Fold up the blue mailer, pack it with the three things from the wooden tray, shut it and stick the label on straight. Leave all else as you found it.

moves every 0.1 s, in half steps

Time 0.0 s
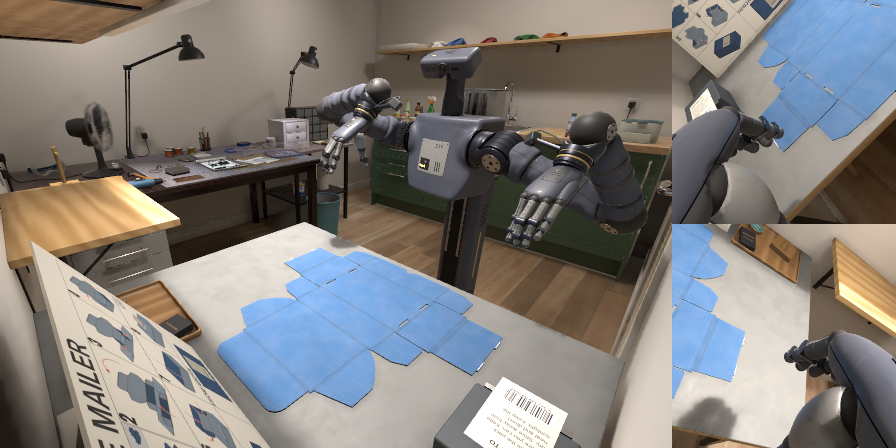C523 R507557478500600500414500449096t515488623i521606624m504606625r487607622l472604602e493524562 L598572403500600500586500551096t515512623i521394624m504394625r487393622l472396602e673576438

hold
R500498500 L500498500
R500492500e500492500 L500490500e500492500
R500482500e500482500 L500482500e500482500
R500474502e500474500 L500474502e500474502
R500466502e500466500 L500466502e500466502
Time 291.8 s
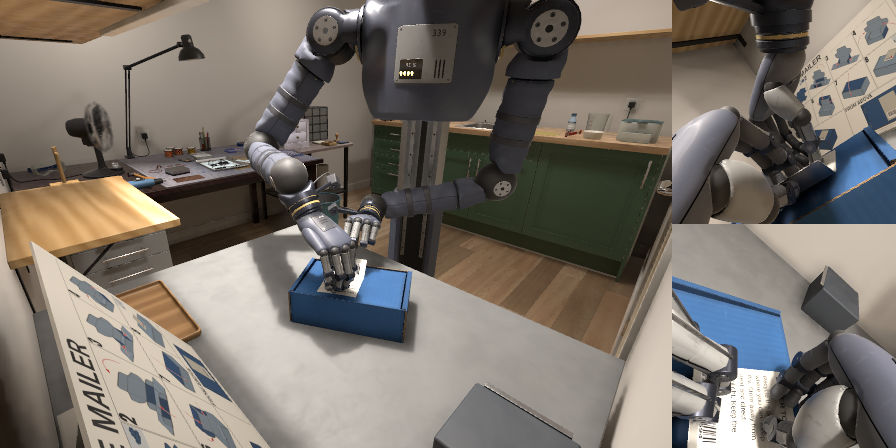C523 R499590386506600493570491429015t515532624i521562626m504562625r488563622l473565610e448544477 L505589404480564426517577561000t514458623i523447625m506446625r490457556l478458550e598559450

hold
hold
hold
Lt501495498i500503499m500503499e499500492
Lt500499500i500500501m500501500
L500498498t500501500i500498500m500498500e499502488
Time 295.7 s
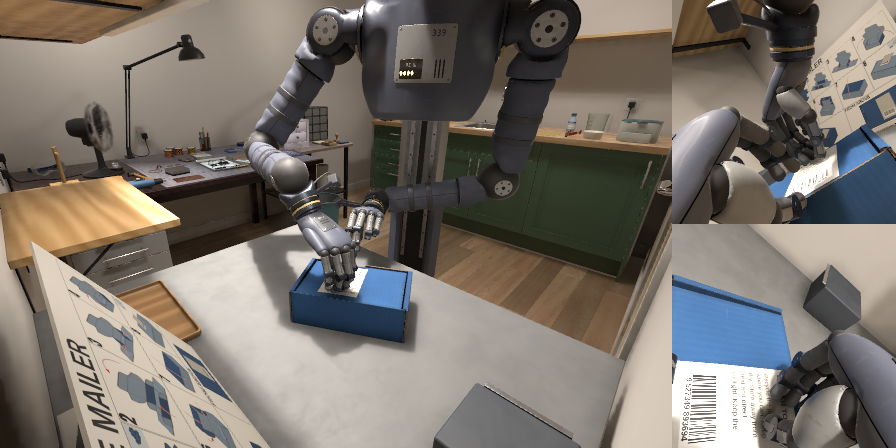C523 R499590386504600496571495429013t515534624i521562626m504562625r488563622l473565610e448544476 L510587414479564426518577562019t515471625i524436626m506436625r490460566l478461559e603559450

R505488489516500514500 L569464489506516497500m500495500e598496472
R507494491516502514500t500499500 L569466489506516499500t500501500
R504506496509500509500t500501500 L569470483504514500500t500505500i500494500m500494500
R498512498t500501499 L568474479504512498500
R498516502500500500500 L567478471504510498500m500496500
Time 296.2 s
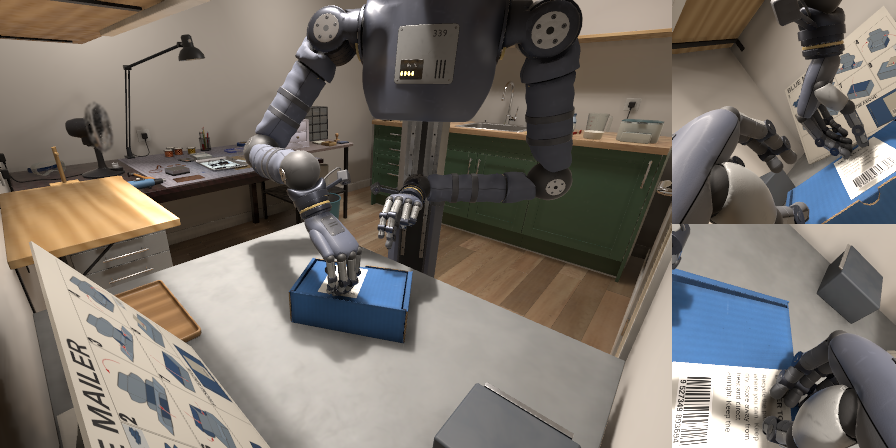C523 R500590385494600506570508430016t515531625i521561626m504562625r488563622l473565610e450545468 L528579410470568434528573562037t515479625i524427626m506427626r490460566l478461559e629555443

R500516502 L569480467504510498500e582464455
L572482462504510498500e581458451
R498512504 L572482460506508497500e582452453
R499502510i501503501 L570482463506508497500
R502494520i501504501 L569480463504510498500
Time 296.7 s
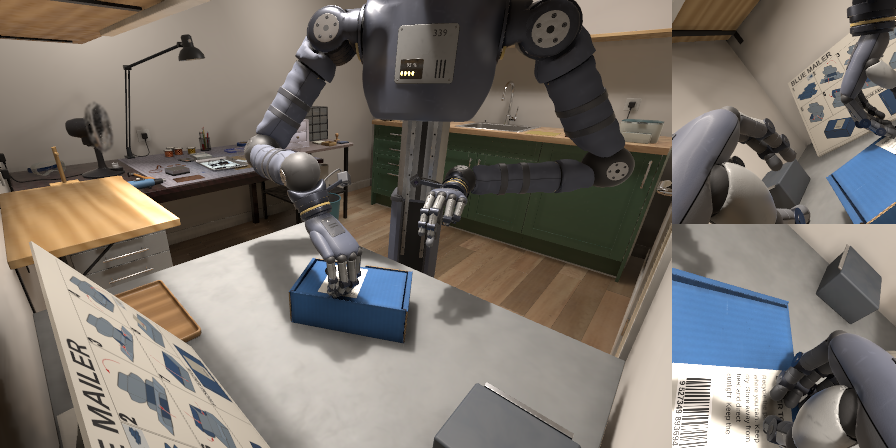C523 R500591385494600505570508429015t515532624i521560625m504561625r488563622l473565610e450545469 L548574401466572440535569563040t515480625i524426626m506426625r490460566l478461559e652543431

R507494531 L571480464504510498500
R510498537i500501500 L567480467504508498500
R507506525i499499500 L542488480504504498500
R503512510
R498512500
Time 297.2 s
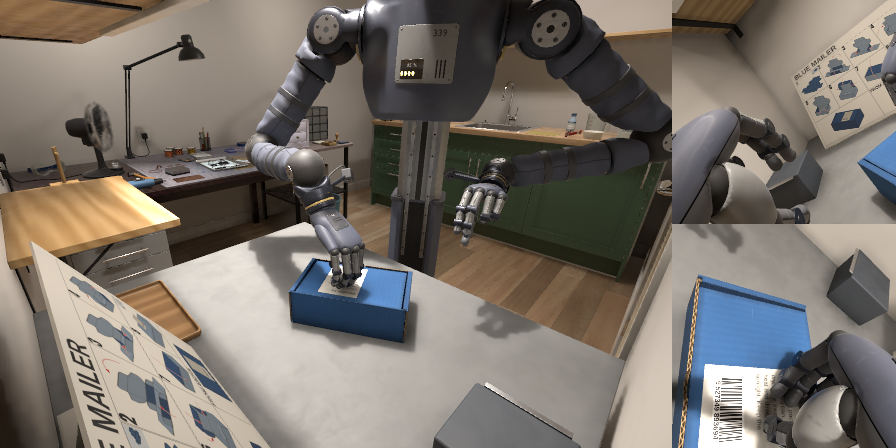C523 R502591391494600506570508429015t515532624i521562626m504562625r488563622l473565610e449545474 L561570395464575444540566563040t515480625i524426626m506426625r490460566l478461559e665529423

R496514500
hold
R496512502i500501500
R497502508
R498492516i501502500
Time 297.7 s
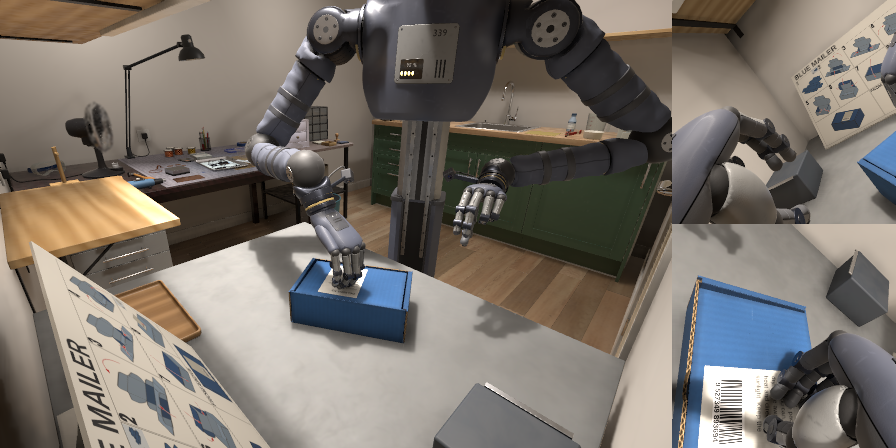C523 R502591392494600506570508429015t515532624i521561625m504562625r488563622l473565610e449545474 L561570395464575444540566563040t515480625i524426626m506426625r490460566l478461559e665529424

R505492526
R509498533
R509506525 L502500502
R503512510i499499500
R500514498
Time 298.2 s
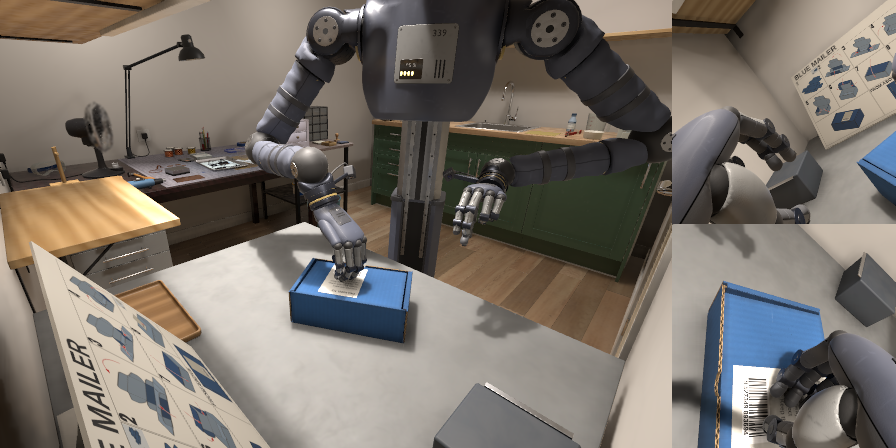C523 R503591398494600506570508429015t515532624i521562625m504562625r488563622l473565610e448544479 L561570395464575444540566563040t515480625i524426626m506426625r490460566l478461559e665529424

R498514498
hold
R494510503i500503501
R497500506i500503502m500503502
R499490512i500503502
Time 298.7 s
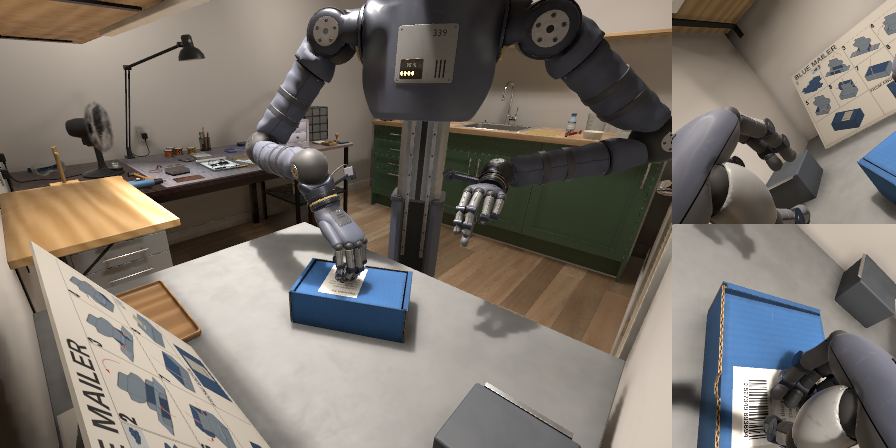C523 R504591398494600505570508429015t515532624i521561625m504561625r488563622l473565610e448544479 L561570395464575444540566563040t515480625i524426626m506426625r490460566l478461559e665529424

R504490524i500502501m500502501
R507498529m500500499
R506506521i500499499m500499499e506502519
R503512508
R500514500
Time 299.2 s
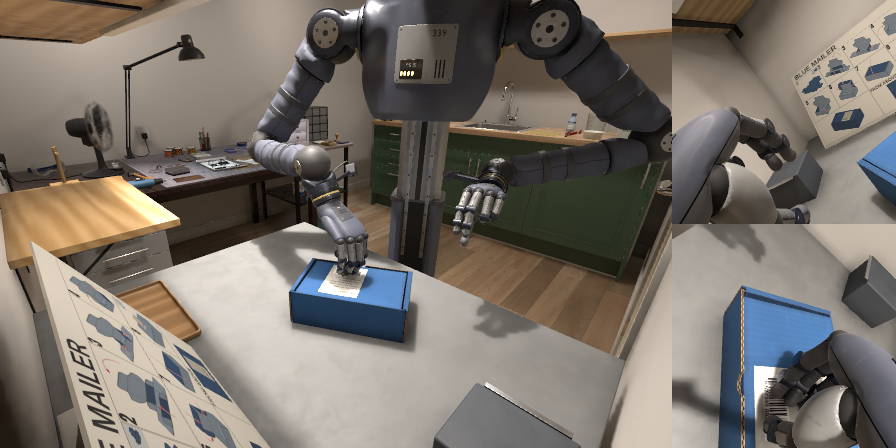C523 R505591403494600506570508429015t515532624i521562625m504562625r488563622l473565610e448544483 L561570395464575444540566563040t515480625i524426626m506426625r490460566l478461559e665529424

R500514500
R498514500
Rm500502501
Ri500504502
Rm500503502
Ri501505502m500504502
hold
Ri501506502m500504502
Ri500507502
Rm500505502
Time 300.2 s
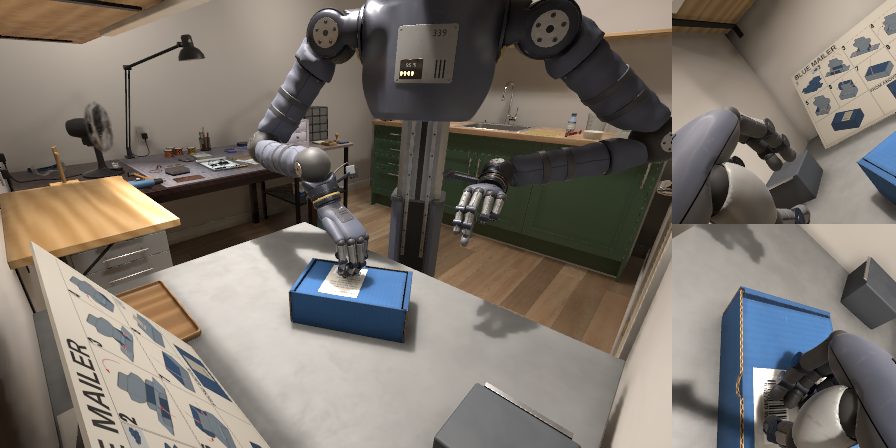C523 R505591402495600505570507429013t515532624i521559625m504560625r488563622l473565610e449544483 L561570395464575444540566563040t515480625i524426626m506426625r490460566l478461559e665529424

Ri500508502 L498500500
hold
Ri500509502m500505502
R498514502
hold
R496504502i501509502
R494484503500500500500i501510502m499505502
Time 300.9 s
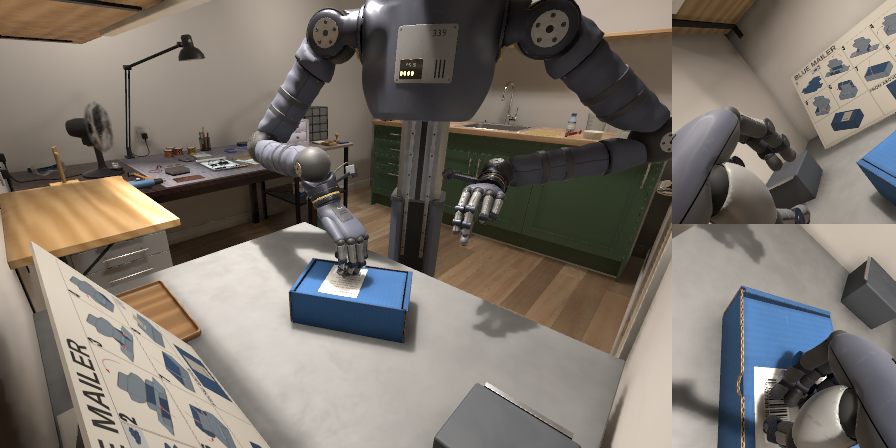C523 R505591403494600505570508429016t515532624i521562625m504563625r488563622l473565610e448544484 L560570395464575444540566563040t515480625i524426626m506426625r490460566l478461559e665529424

R492464503498500496500t500491501i500518501m499514502r500509500l500509500
R485454508498502496500t500483500i500516499m500517499r500515500l500513500
R467454515496506496500i499509499m501512499r500514500l500513500
R446460524493510495500i500501499m501504499r500509500l500509499
R429464532493512493500
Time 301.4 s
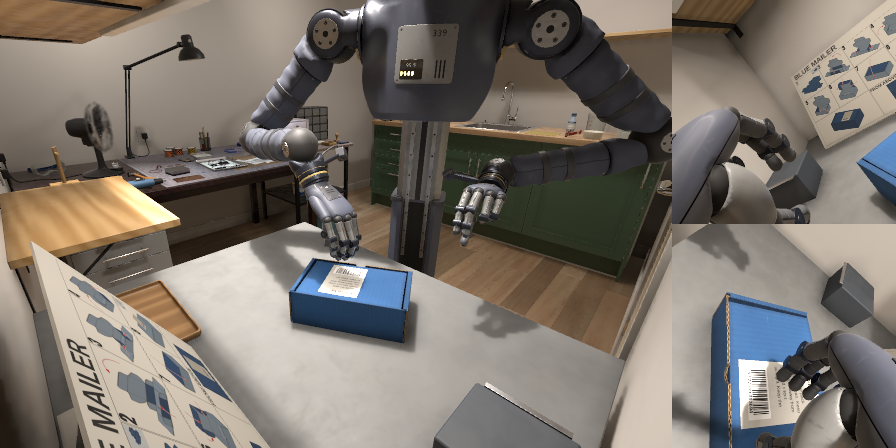C523 R497581406498600501567502426050t515516624i521581626m504580626r488578622l473579609e441537490 L560570395464575444540566563040t515480625i524426626m506426625r490460566l478461559e665529424

R423466534493512495500
R421466534491512495500l500501500
R421466534491514495500
R433470529493512495500e456390545
R452480521496508496500
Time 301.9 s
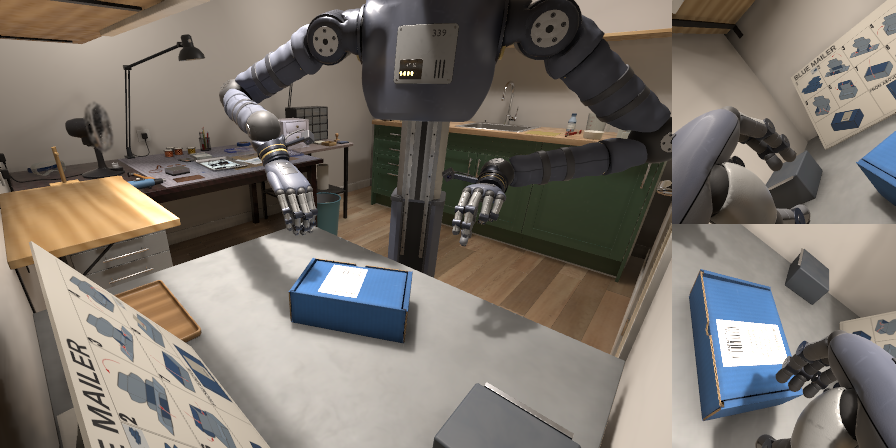C523 R477571414503600494558493419050t515515624i521579625m504580626r488580622l473582609e426509505 L560570395464575444540566563040t515480625i524426626m506426625r490460566l478461559e665529424

R463486516498506498500
R465486514498506498500
R467486513498506496500e480420500
R471486513498506496500e493446511
R471488513498504498500
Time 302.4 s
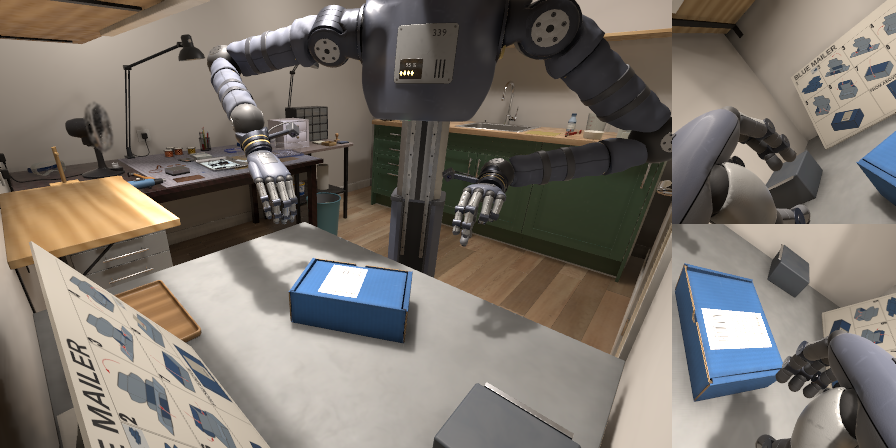C523 R468567417506599491553489416050t515515624i521579625m504580626r488580622l473582609e421489507 L560570395464575444540566563040t515480625i524426626m506426625r490460566l478461559e665529424

R471488515498504498500
R469488515496506498500
R469488515e538532554
R477490510498504500500e532530539
R488494503
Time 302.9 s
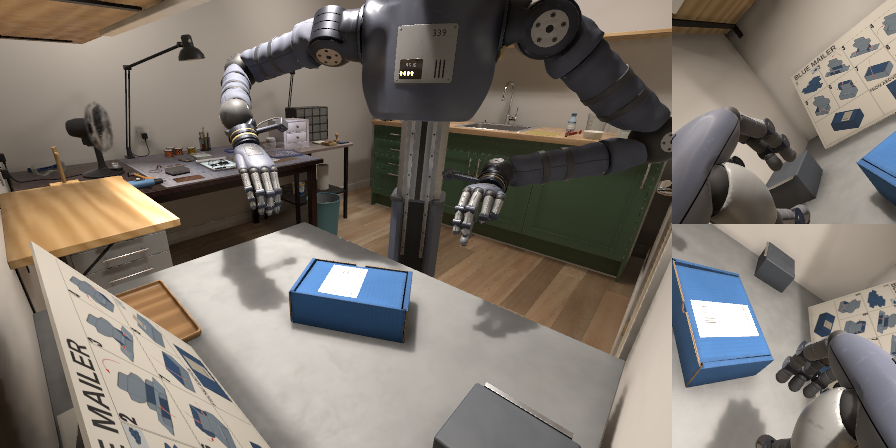C523 R461564421507599488550486414050t515515624i521579625m504580626r488580622l473582609e429495520 L560570395464575444540566563040t515480625i524426626m506426625r490460566l478461559e665529424

hold
hold
hold
hold
hold
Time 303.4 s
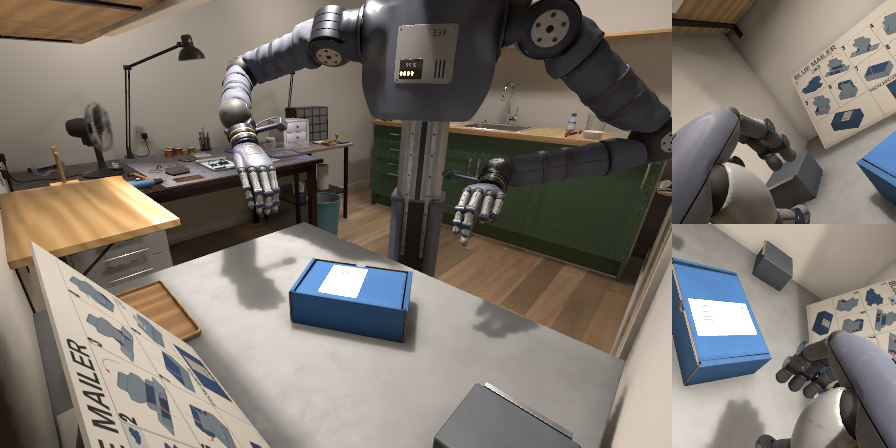C523 R460564421507599488549486414050t515515624i521579625m504580626r488580622l473582609e429495520 L560570395464575444540566563040t515480625i524426626m506426625r490460566l478461559e665529424

hold
hold
hold
hold
hold
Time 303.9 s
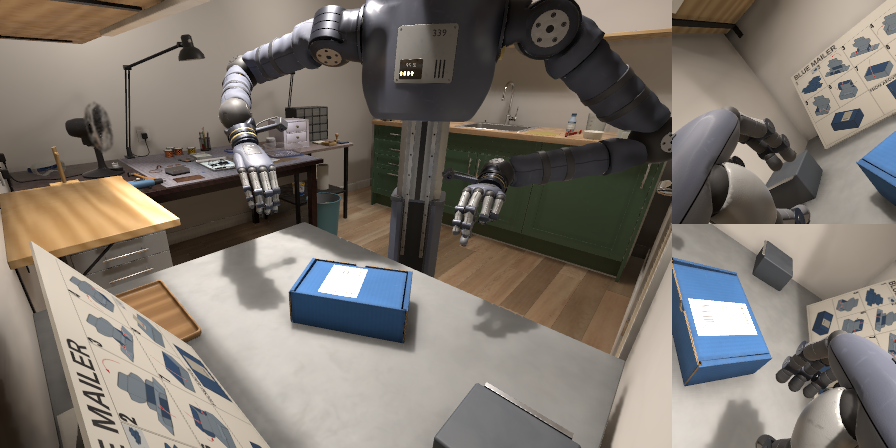C523 R460564421507599488549486414050t515515624i521579625m504580626r488580622l473582609e429495520 L560570395464575444540566563040t515480625i524426626m506426625r490460566l478461559e665529424

done
